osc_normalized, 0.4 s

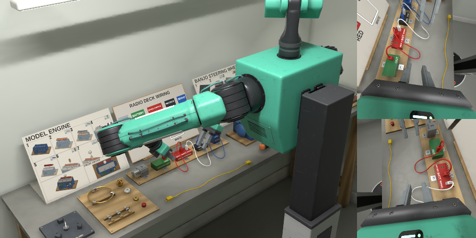R 501 9 107, -1 59 -81, 100 0 -1, 28. L 509 188 113, 3 -60 -80, -100 -1 -2, 28. Base. Camera -846 1153 1202, 70 -53 -48, -61 -79 -3

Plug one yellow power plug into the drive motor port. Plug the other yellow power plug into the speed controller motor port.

[-0.230, -0.195, 0.031, -0.465, 0.006, -0.019, 0.57, -0.222, 0.104, 0.020, 0.448, -0.022, -0.013, 0.57, 0.000, 0.000, 0.000]
